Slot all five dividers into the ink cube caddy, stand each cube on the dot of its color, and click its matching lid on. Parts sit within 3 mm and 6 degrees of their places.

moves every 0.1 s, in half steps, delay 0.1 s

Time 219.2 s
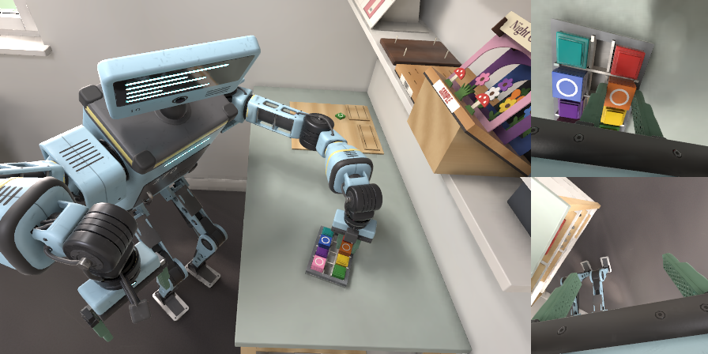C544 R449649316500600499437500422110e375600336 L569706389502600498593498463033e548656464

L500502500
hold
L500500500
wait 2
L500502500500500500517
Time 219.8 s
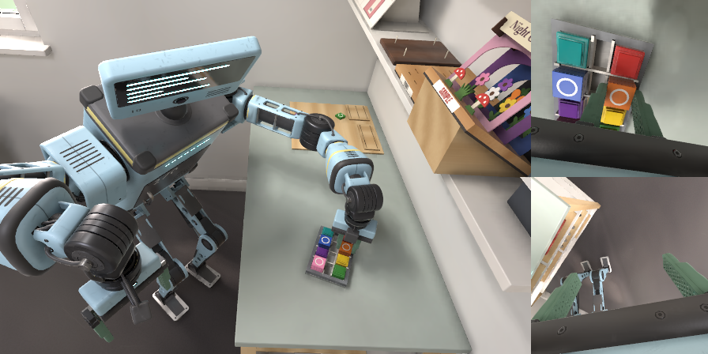C544 R449649315500600499437500422110e375600336 L569706389501600499593498463033e548655464

hold
hold
hold
L500490500
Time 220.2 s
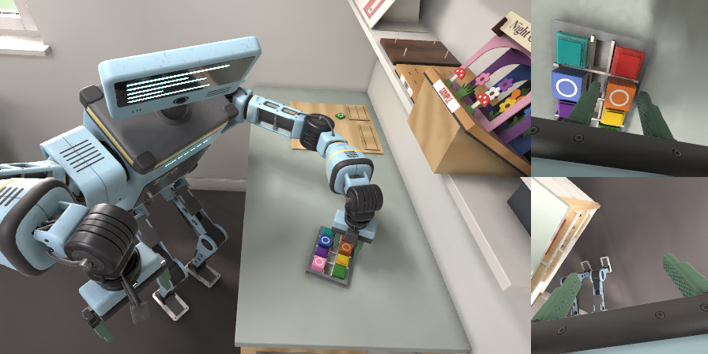C544 R449649315500600499437500422110e375600336 L569707389501600499593498463050e548656464

L500478500
L503470523500496500500
L509472563500490500500
L518478596500486500500
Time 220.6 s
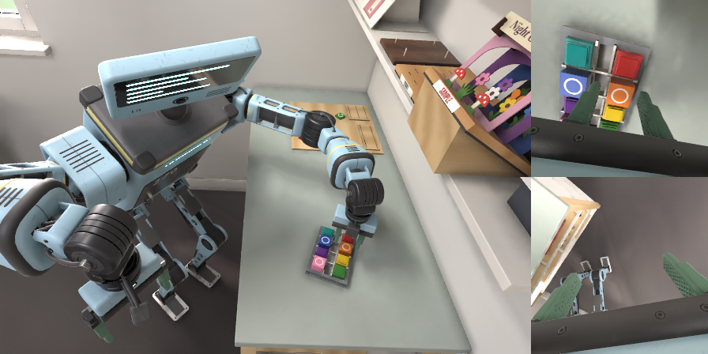C544 R449649315500600499437500422110e375600336 L569702393502600499594498465050e549654466

L521486608501484502500
L520494611501482502500e521496608
L518496612501482502500
L518496612500482500500
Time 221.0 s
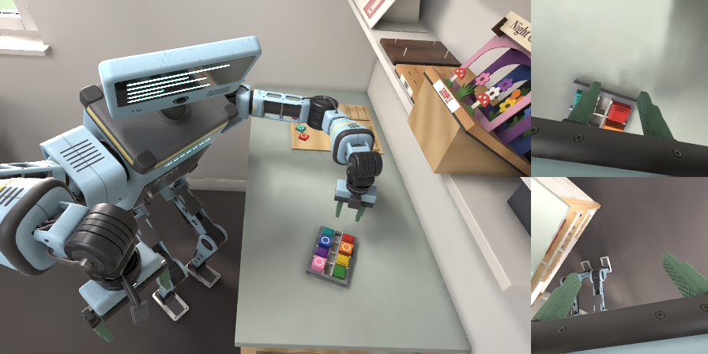C544 R449649315500600499437500422110e375600336 L573699416501600499597498477050e555653488

L518498612501482502500
L518500612503482501500
L517502610503484501500
L517502610500484500500
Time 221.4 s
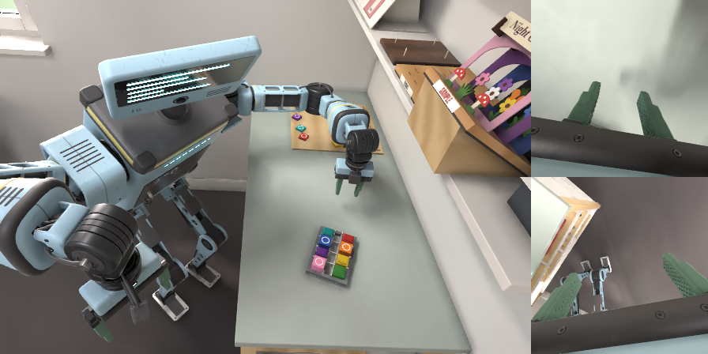C544 R449649315500600499437500422110e375600336 L577699441501600499600499491050e554653511

L520500611500482500500
L518502612501482502500
L517502610501484502500
L517502610500484500500
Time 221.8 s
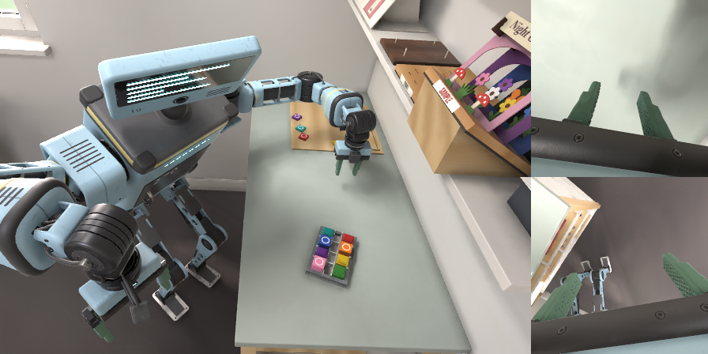C544 R449649315500600499437500422110e375600336 L580699466501600499600499504050e548653532

L517502610500482500500
L518504612501482502500
L520504611501482502500
L518504612500482500500
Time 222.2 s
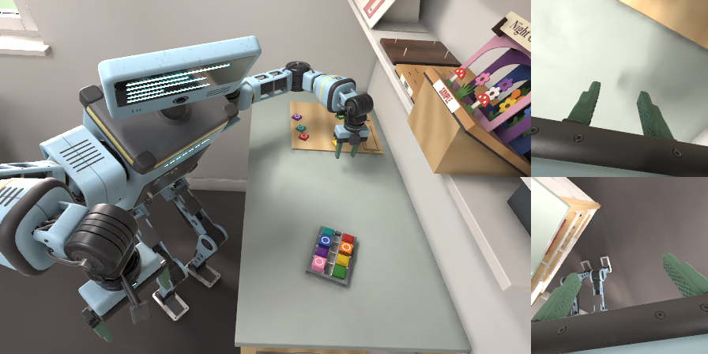C544 R449649315500600499437500422110e375600336 L584700490501600499599500517050e538652549

L517504610500484500500
L517506610502484499500
L517506610502482499500
L517506610500482500500e462496533
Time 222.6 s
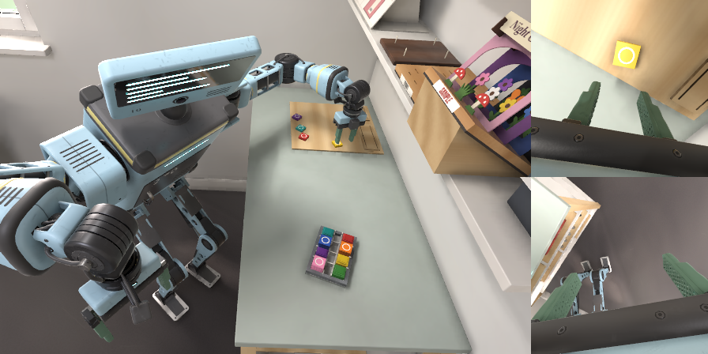C544 R449649315500600499437500422110e375600336 L588701514501600500595499530050e528650560

L516506608500484500500e468500526
L518506612500484500500e472498522
L519506609500482500500e478494515
L516510608500482500500e486500512
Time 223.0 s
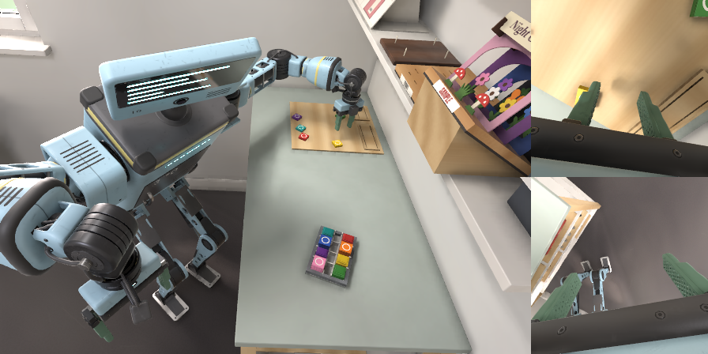C544 R449649316500600499437500422110e375600337 L591702539501600499591500542050e520649566

L516512608500484500500
L517512605502484499500
L515514600503484501500
L514514581502486499500
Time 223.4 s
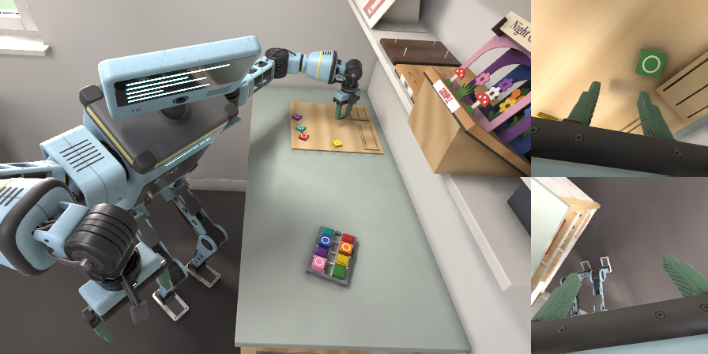C544 R449649316500600499437500422110e375600336 L595704563500600500585500553050e518649568

L509514555502492499500
L504512531500496500500
L503506512
hold
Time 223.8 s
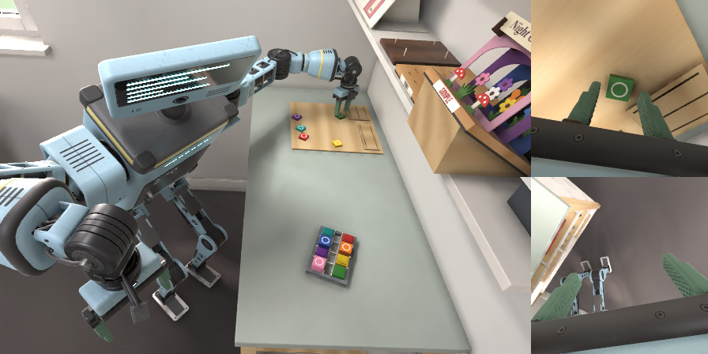C544 R449649315500600499437500422110e375600336 L596707574500600499581500558050e520649566

L502498499502500499500
hold
hold
L499512498
